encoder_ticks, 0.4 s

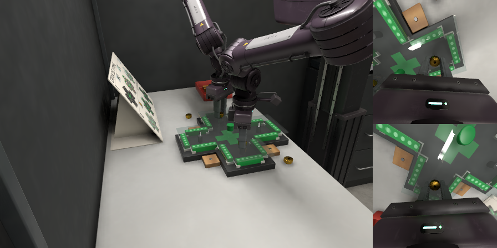R joints 76 46 -126 118 -52 -29 -137, 286 -183 66, 0 0 -100, 92 38 0, 27. L joints 63 20 -103 99 -71 -29 128, 328 33 67, 0 0 -100, 63 78 0, 26. Torso joints 909. Base. Camera 747 624 511, -32 -82 -46, -92 39 -6
2918,2570,618,3394,1459,1721,490,27,2763,2277,873,3174,1239,1720,3508,26,909,0,0,2048

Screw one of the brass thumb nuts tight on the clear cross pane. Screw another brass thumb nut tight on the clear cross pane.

2888,2588,656,3394,1439,1711,695,0,2798,2265,831,3179,1265,1745,3310,0,908,0,0,2048
